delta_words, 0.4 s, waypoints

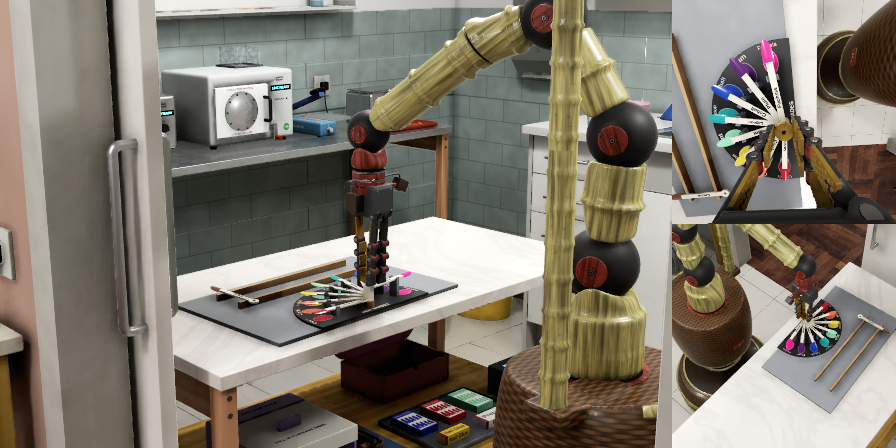R 58 564 1905, 0 100 0, 64 0 -77, 28. Camera 648, 0 24 97, 100 1 0

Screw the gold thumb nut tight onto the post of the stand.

R right 1 down 1 near 1 cw 52 close 9
